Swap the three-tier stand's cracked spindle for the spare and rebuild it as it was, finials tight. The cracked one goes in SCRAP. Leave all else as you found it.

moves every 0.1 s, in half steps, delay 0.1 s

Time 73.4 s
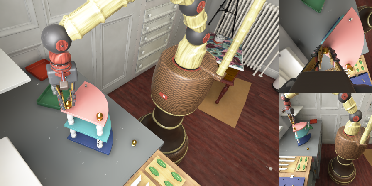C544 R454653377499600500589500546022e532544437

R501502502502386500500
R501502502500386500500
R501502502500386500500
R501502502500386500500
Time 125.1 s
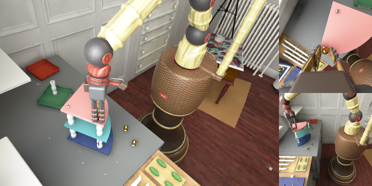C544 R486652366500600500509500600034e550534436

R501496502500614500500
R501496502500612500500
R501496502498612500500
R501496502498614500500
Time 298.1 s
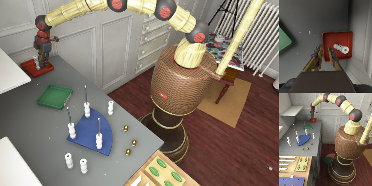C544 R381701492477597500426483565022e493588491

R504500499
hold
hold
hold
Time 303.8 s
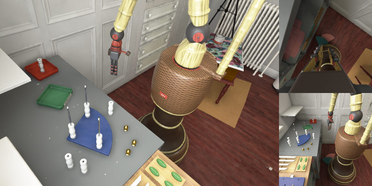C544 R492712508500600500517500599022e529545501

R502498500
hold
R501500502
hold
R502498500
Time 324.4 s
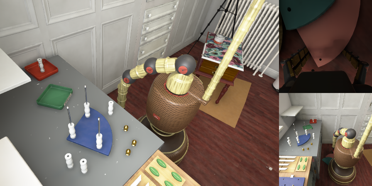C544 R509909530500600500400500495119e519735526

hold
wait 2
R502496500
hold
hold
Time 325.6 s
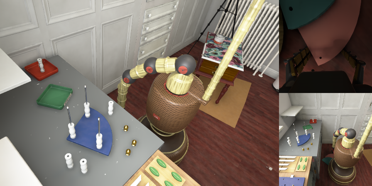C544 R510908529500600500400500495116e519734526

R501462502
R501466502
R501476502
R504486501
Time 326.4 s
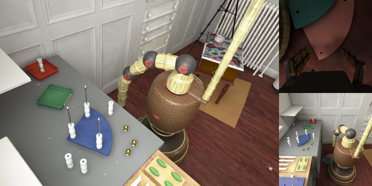C544 R510901530500600500400500495116e519727526

R498494483500498500460
R497492470500494500460
R495490462500492500500
R493488459500492500500
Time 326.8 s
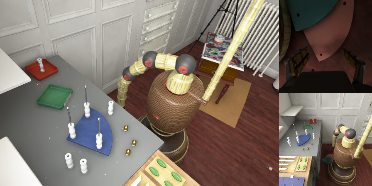C544 R509901528500600500400500495116e519727524

R495490460500492500460
R495492470500494502462
R499494479
R500494490
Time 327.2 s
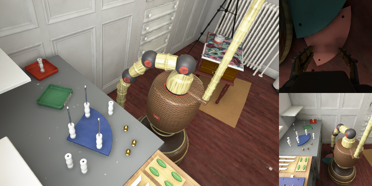C544 R508899520500600500401500488091e518726516

R501494496500498500500
hold
hold
hold
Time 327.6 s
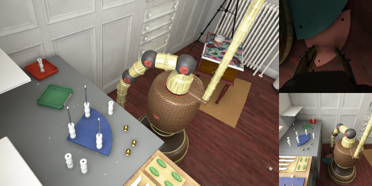C544 R508899519500600500401500487070e519725515

R502500500
R500504500
R500510498
R500510500
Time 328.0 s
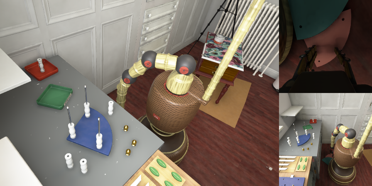C544 R508900519500600500401500487070e518726516

R502510500
R500506500
R500502500
hold
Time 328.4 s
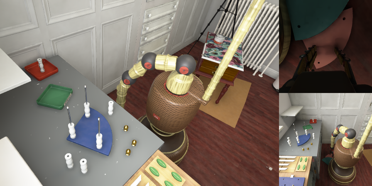C544 R508902519500600500401500487070e518728515

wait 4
R500498500
hold
hold
R499500504500502500500
R500500510
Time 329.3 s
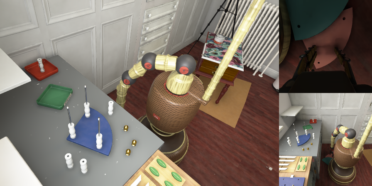C544 R508902519500600500401500487070e518729516

R501500515500504500500
R505500515500506500500
R502498517500506500500
R502498519500504500500
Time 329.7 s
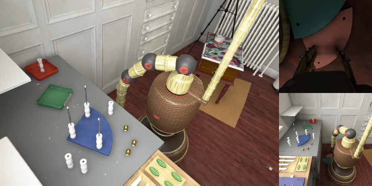C544 R508902521500600500400500491070e517728518

R502500519500504500500
R502500517500506500500
R503498515
R501498513502504500500
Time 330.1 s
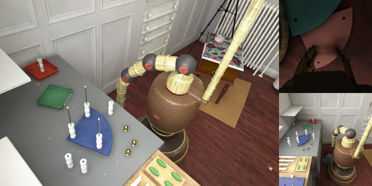C544 R508902525500600499400500494070e516728522

R502500509
hold
hold
hold
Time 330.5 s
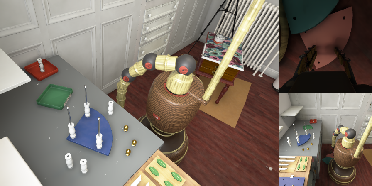C544 R508902526500600500400500495070e517728523

R502500509
R502500517500498500500
R502500525500496500500
R502500527
R503500530502496500500
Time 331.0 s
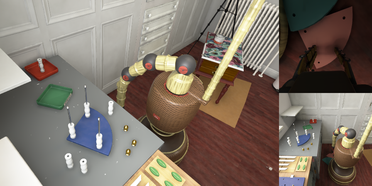C544 R508902529500600499400500494070e517728526

R505500530502496500500
R503500532500496500500
R503500532500496500500
R505500530
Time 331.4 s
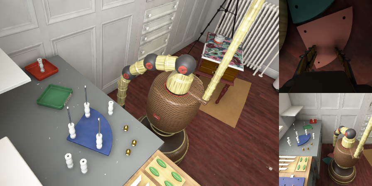C544 R509902535500600500400500491070e517728531

R510500529
R512500528
R512500528
R512500528500502500500
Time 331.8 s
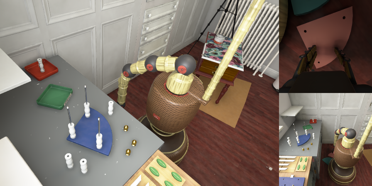C544 R510902540500600499400500490070e518728536

R514500526
R519500525502504500500
R519500523502506500500
R522500522502508500500
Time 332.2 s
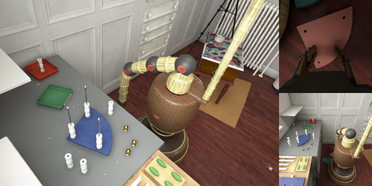C544 R513902546500600499400500492070e521728541

R522500522500508500500
R524500522500508500500
R524500522500508500500
R522500522502508500500
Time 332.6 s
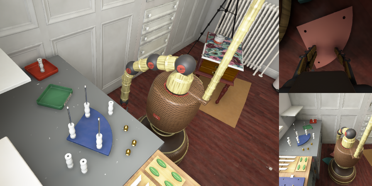C544 R517902550500600499400500497070e524728545

R522500522502508500500
R524500520500508500500
R524500522500508500500
R522500520500508500500
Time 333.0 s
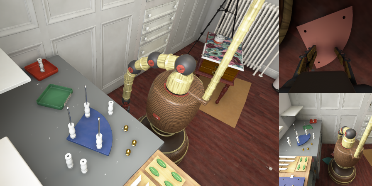C544 R521902554500600499400500502070e528728549

R522500520502508500500
R522500520502508500500
R524500522500508500500
R518500519500506500500
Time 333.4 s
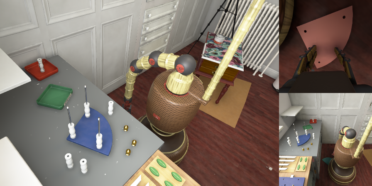C544 R525902558500600500400500508070e533729552

R515500514500506500500
R509500506
R505500503
hold
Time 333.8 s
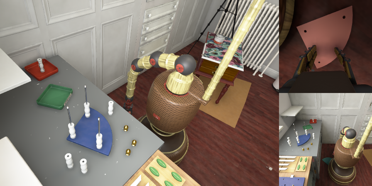C544 R528902561500600499401500512070e534728555

hold
hold
R505500497
R507500496
R512500493
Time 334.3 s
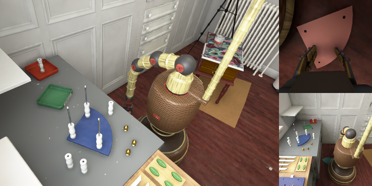C544 R528902561500600499401500512070e535728555

R515500489
R517500490500502500500
R513500491
R515500489
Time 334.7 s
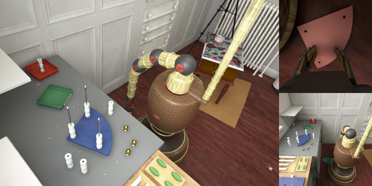C544 R530902560500600499401500512070e537728554

R515500487
R514500491
R513500491
R515500489500502500500
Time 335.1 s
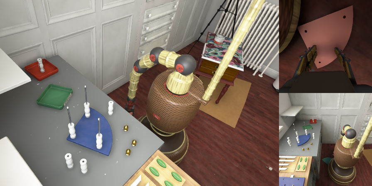C544 R532902559500600499401500513070e539729552

R510500494
hold
hold
hold
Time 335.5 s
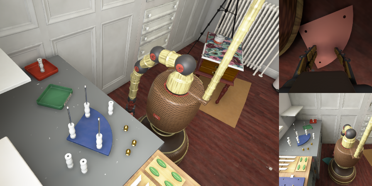C544 R534902558500600499401500514070e541729551

R505500495
R508500492
R511500490
R511500490
R508500492
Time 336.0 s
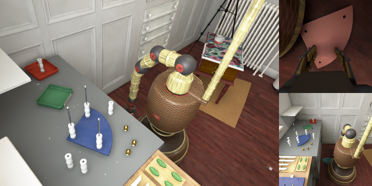C544 R535902557500600499401500514070e542729551

R510500492
hold
R502500499
hold
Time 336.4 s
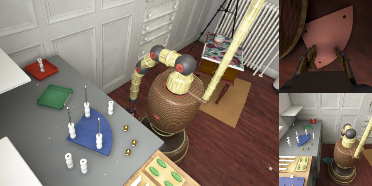C544 R536902556500600499401500514070e543729550

hold
hold
R500500498
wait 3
R501500496
R499500498500502500500
R491500502
R482500506500502500500
R474500514500504502500
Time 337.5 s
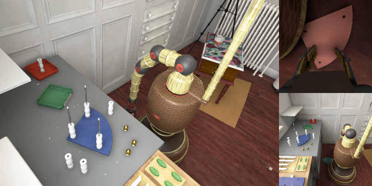C544 R536902556500600499401500514070e542729550

R472500514500504502500
R472500516500506500500
R470500515
R470500515502504500500
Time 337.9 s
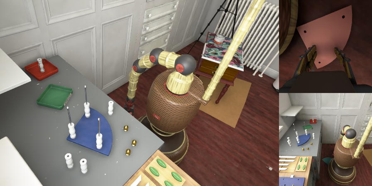C544 R530902559500600499401500517070e536729553

R474500514501504502500
R481500510501504502500
R484500506500504502500
R485500503
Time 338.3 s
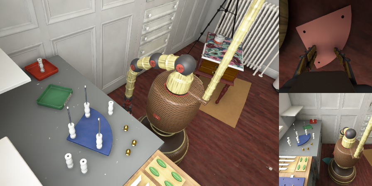C544 R525902562500600500402500520070e533729555

R485500505
R489500504498502501500e505508495
R484500506498504501500e507508496
R476500513498508501500e510510492
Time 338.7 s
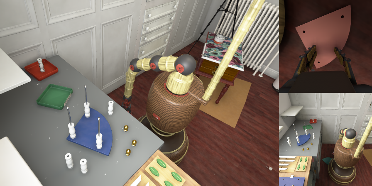C544 R523902563500600500402500521070e531729555

R470500513498516501500
R470498513500524502500
R474498512500532502500
R479498511500540500500
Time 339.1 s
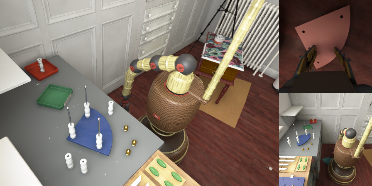C544 R518902566500600499405501531070e532730553

R481498512502544500500
R486498507502548500500
R488498505500548502500
R488498505500550502500
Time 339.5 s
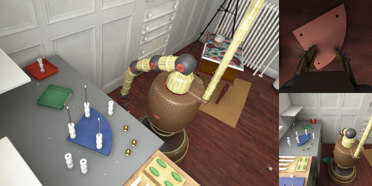C544 R514902568500600500418500557070e532731552

R490498506500548500500
R491498504500548500500
R491498504500548500500
R493498504500548500500
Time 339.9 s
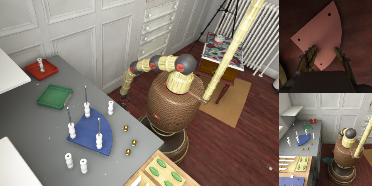C544 R512902569500600500441500581070e532732551

R492498506500548500500
R492498506500548500500
R491498504500550500500
R491498504500548500500
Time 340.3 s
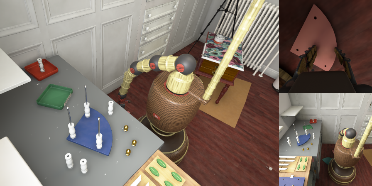C544 R510902570500600500471500596070e532732551

R493498504500548500500
R490498506500548502500
R490498506500546502500
R493498504500538500500
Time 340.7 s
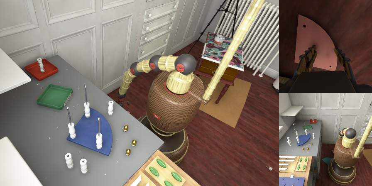C544 R508903571500600500505500600070e533733550

R496498501498526500500
R498498500498514500500
hold
hold
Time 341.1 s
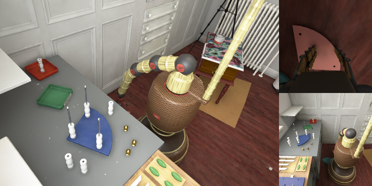C544 R507903572500600499525501597070e533734549

R500498498500512500500e506508493
R499498498500524500500
R495498497500536502500
R492498498500544502500
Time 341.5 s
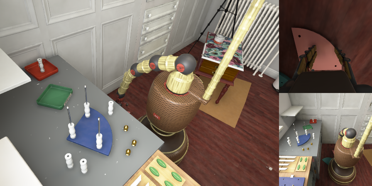C544 R507903572500600499533500594070e533735548

R492496498500548500500
R494498499500548500500
R492496498500548500500
R492496498498548500500
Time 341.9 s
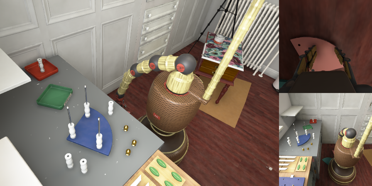C544 R505903571500600500561500579070e533735547

R490496498500548500500
R492496500500548502500
R492496498500548502500
R492496500500548500500
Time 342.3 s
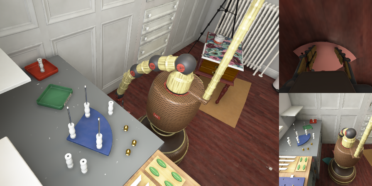C544 R504903571500600500584500555070e533736546

R492498498500548500500
R492496500500548500500
R492496498500548500500
R492496498500548500500e512516484
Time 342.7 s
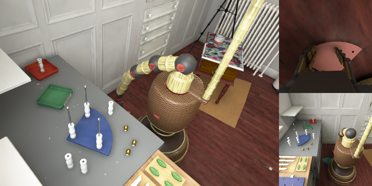C544 R502903571500600500597500524070e533736545

R492496498500548500500
R492496498500546502500
R495498497500540500500
R496498499500530500500
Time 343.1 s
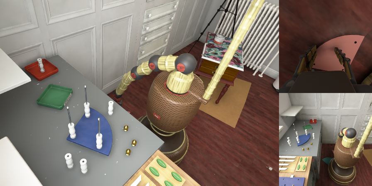C544 R501902571500600500600500494070e535738543

R496496499500518500500
hold
hold
hold
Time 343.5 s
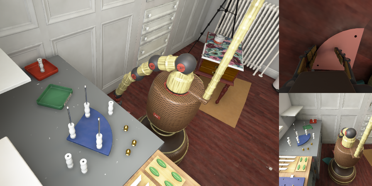C544 R500903570500600500597500476070e535739542

R500488500
R502478500
R502470500500506500500
R505472497500518500500
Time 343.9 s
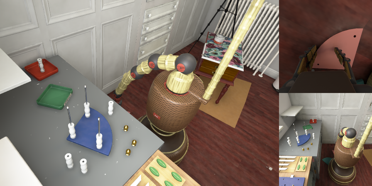C544 R500900571500600500597500476070e534736543

R508482492500538500500
R511490488500556500500
R516498483498574500500
R516496483500584500500
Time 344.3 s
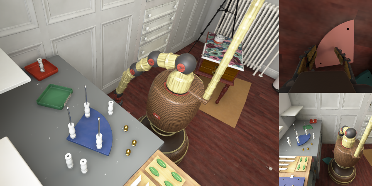C544 R502898569500600500586500449070e532731545

R519498482498590500500
R517496481500592500500
R518498484500592500500
R519498482500592500500
